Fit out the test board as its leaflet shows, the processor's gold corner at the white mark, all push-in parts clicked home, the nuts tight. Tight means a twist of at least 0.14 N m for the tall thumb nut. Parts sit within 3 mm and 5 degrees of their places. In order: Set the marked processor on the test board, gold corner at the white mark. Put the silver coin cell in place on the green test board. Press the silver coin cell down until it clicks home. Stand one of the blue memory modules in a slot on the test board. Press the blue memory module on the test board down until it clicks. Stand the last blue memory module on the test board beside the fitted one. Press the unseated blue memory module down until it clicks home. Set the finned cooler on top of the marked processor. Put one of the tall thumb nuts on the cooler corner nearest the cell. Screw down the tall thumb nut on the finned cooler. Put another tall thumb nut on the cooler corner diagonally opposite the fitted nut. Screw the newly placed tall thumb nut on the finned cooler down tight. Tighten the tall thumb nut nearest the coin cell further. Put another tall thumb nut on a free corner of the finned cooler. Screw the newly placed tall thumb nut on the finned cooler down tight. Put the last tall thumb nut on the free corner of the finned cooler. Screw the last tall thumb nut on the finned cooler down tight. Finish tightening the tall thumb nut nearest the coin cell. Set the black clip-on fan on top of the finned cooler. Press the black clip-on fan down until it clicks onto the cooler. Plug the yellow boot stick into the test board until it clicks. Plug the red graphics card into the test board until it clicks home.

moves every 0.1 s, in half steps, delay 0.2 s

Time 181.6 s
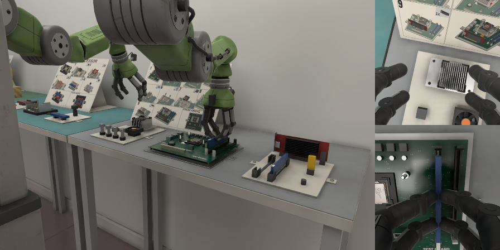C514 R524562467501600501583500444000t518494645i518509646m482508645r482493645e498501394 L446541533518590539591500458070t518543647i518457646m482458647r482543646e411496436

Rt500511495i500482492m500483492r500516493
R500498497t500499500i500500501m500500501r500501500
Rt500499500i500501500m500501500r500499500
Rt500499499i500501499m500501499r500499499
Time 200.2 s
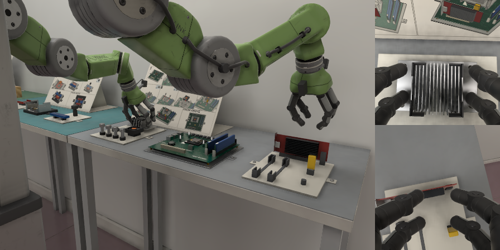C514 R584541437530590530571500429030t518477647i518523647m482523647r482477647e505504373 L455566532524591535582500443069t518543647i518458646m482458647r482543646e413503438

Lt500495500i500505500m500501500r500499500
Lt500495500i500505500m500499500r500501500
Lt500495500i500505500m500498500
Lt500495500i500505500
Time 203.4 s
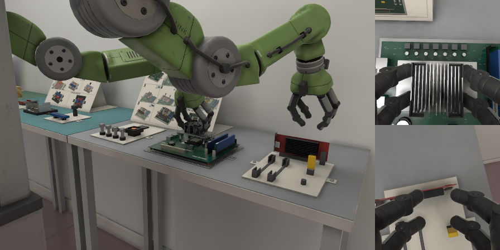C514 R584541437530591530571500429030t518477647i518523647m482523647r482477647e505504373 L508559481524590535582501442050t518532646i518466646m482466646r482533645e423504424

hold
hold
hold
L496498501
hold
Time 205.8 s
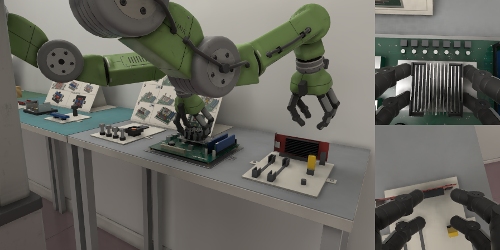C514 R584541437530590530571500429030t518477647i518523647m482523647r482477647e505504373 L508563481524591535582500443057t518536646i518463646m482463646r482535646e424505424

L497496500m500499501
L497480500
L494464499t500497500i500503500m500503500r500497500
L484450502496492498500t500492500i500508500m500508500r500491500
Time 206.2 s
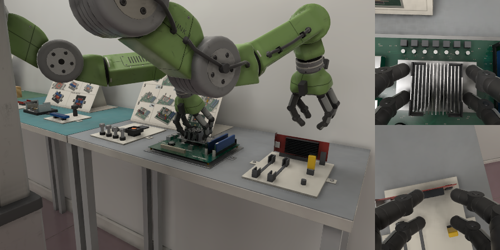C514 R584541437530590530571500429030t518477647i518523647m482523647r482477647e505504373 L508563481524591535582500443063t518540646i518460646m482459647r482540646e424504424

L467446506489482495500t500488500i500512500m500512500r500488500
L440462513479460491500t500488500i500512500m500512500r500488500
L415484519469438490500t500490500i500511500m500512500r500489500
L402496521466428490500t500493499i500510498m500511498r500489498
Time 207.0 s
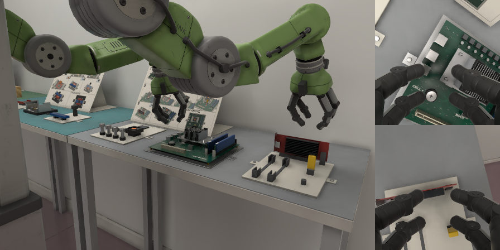C514 R584541437530590530571500429030t518477647i518523647m482523647r482477647e505504373 L482552486517597518598482505030t518523646i518477646m482477646r482523646e414502424

L380502514467414506500t500495499i500507498m500508498r500492498
L393506512471420508500t500506502i500492503m500491503r500509503
L413514508477432509500t500504501r500506502
L443524506486458508500
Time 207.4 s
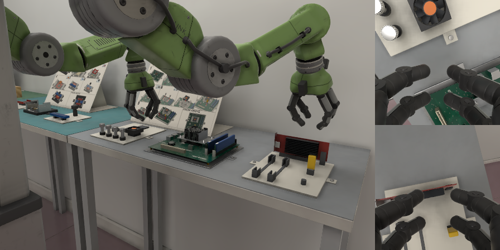C514 R584541437530590530571500429030t518477647i518523647m482523647r482477647e505504373 L457552489510599503576491564018t518518645i518484644m482485645r482516644e410501424

L470530502
L487522499500498503500
hold
hold
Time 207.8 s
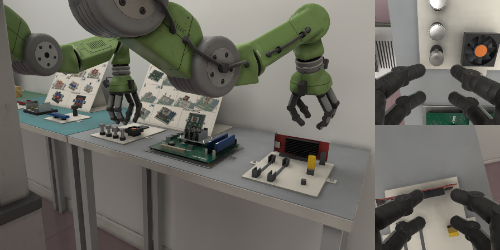C514 R584541437530590530571500429030t518477647i518523647m482523647r482477647e505504373 L447557490506600496557500582028t518522646i518478646m482478646r482522647e409502424

hold
L499510498
L500522500
L500526500
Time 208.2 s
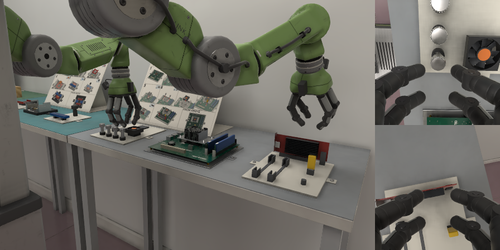C514 R584541437530590530571500429030t518477647i518523647m482523647r482477647e505504373 L447558490506600496557500582028t518522646i518478646m482478646r482522647e409502424

L499520498
L498512497
hold
hold
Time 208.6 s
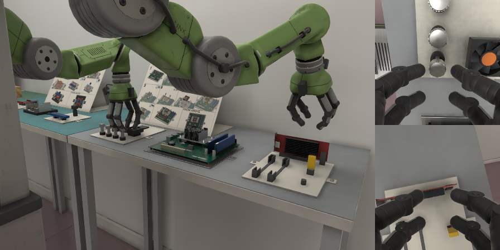C514 R584541437530590530571500429030t518477647i518523647m482523647r482477647e505504373 L447563490506600496558500582028t518522646i518478646m482478646r482522647e409504424

Lt500498500i500502500m500502500r500497500
Lt500496500i500504500m500504500r500495500
Lt500496500r500495500
Lt500496500i500504500m500504500r500495500
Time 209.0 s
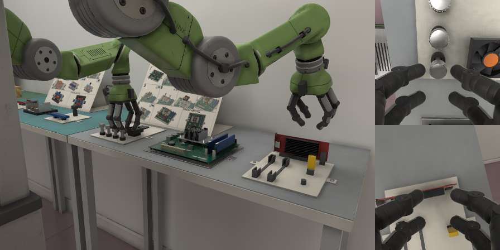C514 R584541437530590530571500429030t518477647i518523647m482523647r482477647e505504373 L447563490506600496558500582027t518521646i518479646m482479646r482521647e409504424

Lt500496500i500504500m500504500r500495500
Lt500496500i500504500m500504500r500495500
Lt500498500i500505500m500504500r500495500
Lt500501500i500499500m500504500r500495500
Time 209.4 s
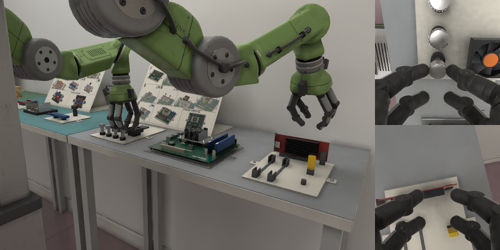C514 R584541437530590530571500429030t518477647i518523647m482523647r482477647e505504373 L447563490506600496558500582017t518516647i518483647m482484646r482514647e409504424

Li500499500m500504500r500495500
Lm500504501r500494500
Lm500504500r500494500
Lm500505500
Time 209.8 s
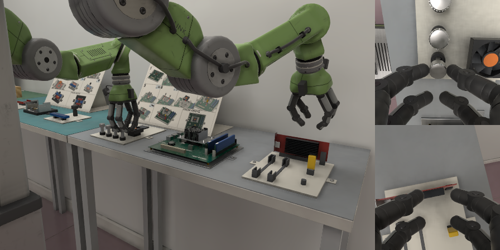C514 R584541437530590530571500429030t518477647i518523647m482523647r482477647e505504373 L447563490506600496558500582019t518517647i518482647m482488647r482509647e409504424

Lm500506500
Lm500505500
Lt500493498i500510497m500509496r500490495
Lt500498500i500503500m500504499r500498499
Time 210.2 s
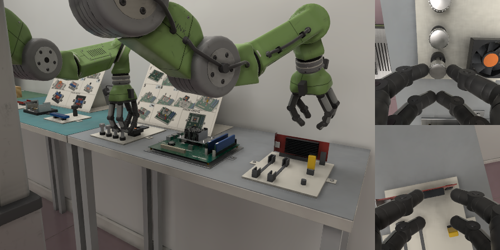C514 R584541437530590530571500429030t518477647i518523647m482523647r482477647e505504373 L447563490506600496558500582019t518517647i518482647m482492647r482506647e409504424

Li500502499m500504498r500496498
Lt500493497i500511496m500513494r500487494
Lt500486494i500520491m500522488r500478488
Lt500483492i500524488m500526485r500474485
hold
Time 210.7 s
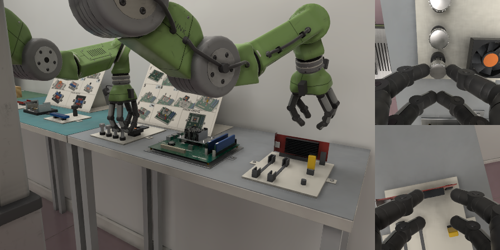C514 R584541437530590530571500429030t518477647i518523647m482523647r482477647e505504373 L447563490506600496558500582015t518516646i518484646m482494647r482505647e409504424

Li500523489
hold
hold
L499480498
L500460500500498500500
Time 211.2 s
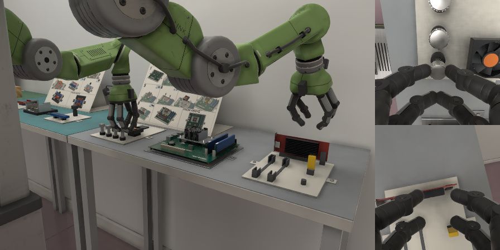C514 R584541437530590530571500429030t518477647i518523647m482523647r482477647e505504373 L447563490506600496558500582014t518515646i518485646m482494646r482504647e409504424

L509442499500488500500
L521436495500472500500
L538454495500440500500
L553480495500408500500
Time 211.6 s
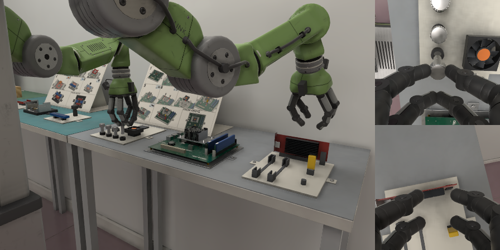C514 R583541437530590530571500429030t518477647i518523647m482523647r482477647e505504373 L448554490506600497552500585014t518515646i518485646m482494646r482504647e409501424

L560494494500394500500
L566498493499390498500
L566498493499390498500
L566498493500390500500
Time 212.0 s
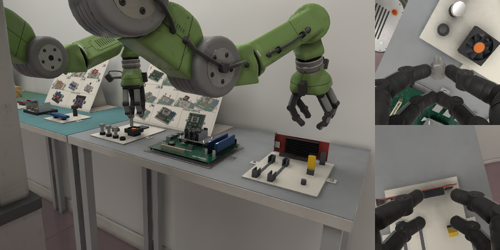C514 R584541437530590530571500429030t518477647i518523647m482523647r482477647e505504373 L460550489506600501488499599014t518515646i518485646m482494646r482504647e413505427

L566498493500390500500
L566498493500388497500
L566498493500390497500
L564498494502390499500
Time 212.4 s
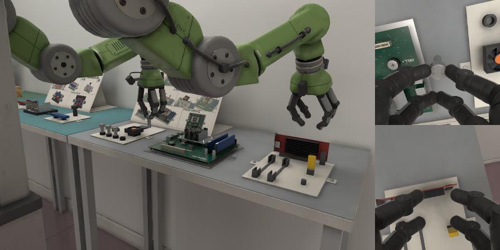C514 R584541437530590530571500429030t518477647i518523647m482523647r482477647e505504373 L475550488503600506419499559014t518515646i518485646m482494646r482504647e422508432

L561500493500392500500
L555504495500402497500
L537514496500436497500
L515524497500472497500
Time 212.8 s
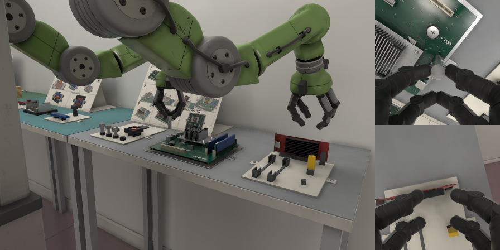C514 R584541437530590530571500429030t518477647i518523647m482523647r482477647e505504373 L489550487498600507401499483014t518515646i518485646m482494646r482504647e433508437

L502518496
hold
L497498500500500500500
hold
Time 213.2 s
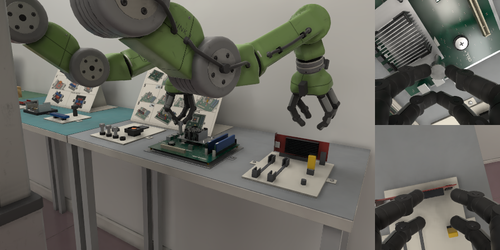C514 R584541437530590530571500429030t518477647i518523647m482523647r482477647e505504373 L493554486497600507407500463014t518515646i518485646m482494647r482504647e434509437

hold
L497512500
L497520500499500498500
L497514500
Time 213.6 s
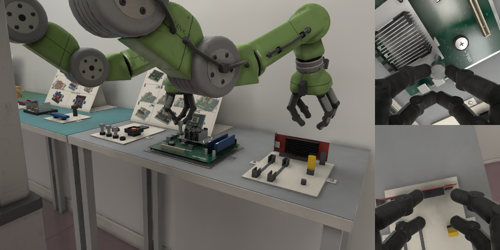C514 R584541437530590530571500429030t518477647i518523647m482523647r482477647e505504373 L493554487497600507407500463014t518515646i518485646m482494647r482504647e434509437

L497504500
hold
hold
L506500501500550500500t500481491i500526487m500529482r500471482
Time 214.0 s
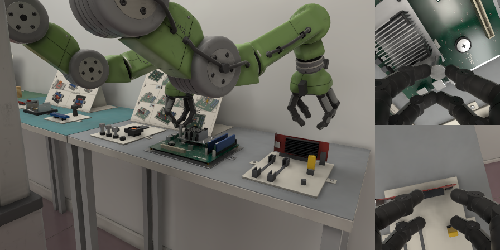C514 R584541437530590530571500429030t518477647i518523647m482523647r482477647e505504373 L493557487498600506407500463013t518515646i518485646m482494646r482504647e434510437

L511498502500598500500t500479490i500529485m500531480r500469480
L514498500502620499500m500532480r500468479
L515498497502622499500
L513498494502620499500
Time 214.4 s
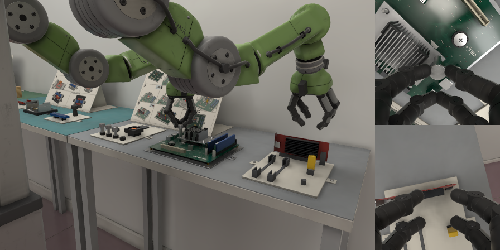C514 R584541437530590530571500429030t518477647i518523647m482523647r482477647e505504373 L494557487500600506400500497013t519515646i518485646m482494646r482504646e434509437

L512498489500618500500
L508498487500620500500
L507498485502622499500
L503498483502620499500
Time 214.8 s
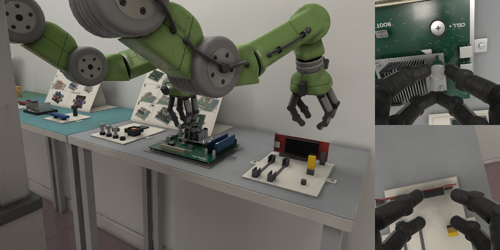C514 R584541437530590530571500429030t518477647i518523647m482523647r482477647e505504373 L498557486505600504435500576013t519514646i518485646m482494646r482504646e434508437

L498498484500620500500
L496498483500620500500
L491498484500622500500
L488498486500622500500
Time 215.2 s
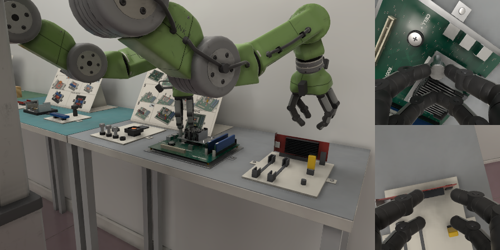C514 R584541437530590530571500429030t518477647i518523647m482523647r482477647e505504373 L498557482507600498530500596013t519514646i518485646m482494646r482504646e433505437

L485498489500620500500
L484498492502620499500i500531484
L482498496502620499500
L482498498500620500500
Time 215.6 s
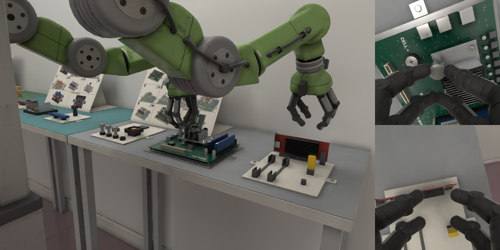C514 R584541437530590530571500429030t518477647i518523647m482523647r482477647e505504373 L496557479503600494593500537013t519514646i518485646m482494646r482504646e433502436

L482498503500622500500t500484493i500524489m500525486r500475486
L483498507500620500500t500495498i500508497m500509496r500491496
Re501502502 L486498508500604500500t500501500i500499500m500499500r500501500e501474502
L496496501500522500500t500501500m500499500
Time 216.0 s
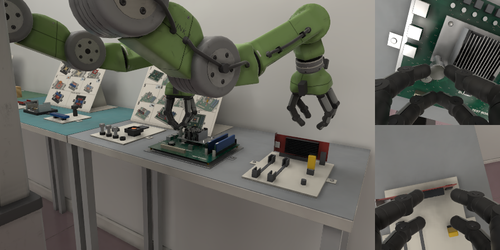C514 R584541437530590530571500429030t518477647i518523647m482523647r482477647e505504373 L492557479497600494587500450013t519514646i518485646m482494647r482504647e433498436

L505496494500434500500t500501500i500498500m500499500r500501500
L511496492500388500500t500502499m500498499r500502499
L515496494500380500500t500506500i500495500m500494500r500506500
L515498497500380500500t500507500i500494500m500487499r500513499
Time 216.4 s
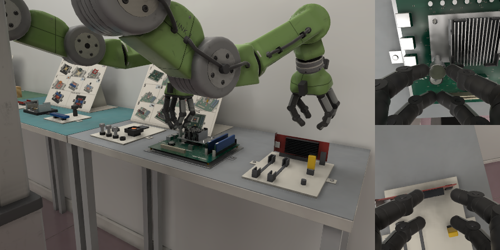C514 R584541437530591530571500429030t518477647i518523647m482523647r482477647e505505373 L492556479496600494583500444018t519516646i518483646m482492647r482506647e433497436

L513498501500380500500t500505501r500513500
L513498505500380500500t500500501i500498500m500492500
L510500507500380500500i500501500
L510498510500378500500t500498500i500502500
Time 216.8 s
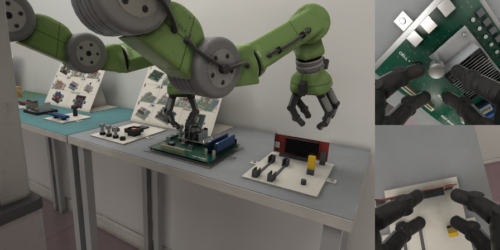C514 R584541437530590530571500429030t518477647i518523647m482523647r482477647e505505373 L496556479503600494592500540030t519523646i518477646m482481646r482518646e433502437

L506498513500378500500i500502500
L503498515500380500500
L499500516500380500500
L494498516502380499500
